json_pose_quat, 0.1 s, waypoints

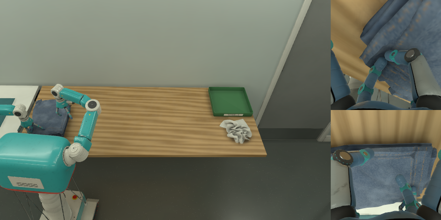R 460 -35 175, 0 -1 -100, -76 65 0, 50, tips 0 -32 123, 96 0 109, 0 32 123, -96 0 108. L 347 195 73, 1 -8 -100, 99 11 0, 0, tips 0 7 120, 94 0 110, 0 -7 120, -93 0 111. Base. Camera -882 -815 1643, 70 2 -71, 7 -100 4
{"right": {"position": [0.460, -0.035, 0.175], "rotation": [0.004, 0.419, -0.908, 0.002], "gripper": 0.050, "thumb": [0.000, -0.032, 0.123], "index": [0.096, 0.000, 0.109], "middle": [0.000, 0.032, 0.123], "ring": [-0.096, 0.000, 0.108]}, "left": {"position": [0.347, 0.195, 0.073], "rotation": [0.033, 0.666, 0.745, -0.027], "gripper": 0.000, "thumb": [0.000, 0.007, 0.120], "index": [0.094, 0.000, 0.110], "middle": [0.000, -0.007, 0.120], "ring": [-0.093, 0.000, 0.111]}, "base": [0.000, 0.000, 0.000]}

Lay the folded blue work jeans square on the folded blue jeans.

{"right": {"position": [0.461, -0.034, 0.176], "gripper": 0.051, "index": [0.096, 0.000, 0.108], "middle": [0.000, 0.031, 0.123], "ring": [-0.096, 0.000, 0.109]}, "left": {"position": [0.346, 0.200, 0.069], "rotation": [0.028, 0.665, 0.745, -0.028], "gripper": 0.009, "thumb": [0.000, 0.011, 0.123], "index": [0.093, 0.000, 0.111], "middle": [0.000, -0.012, 0.123], "ring": [-0.095, 0.000, 0.109]}, "base": [0.000, 0.000, 0.001]}
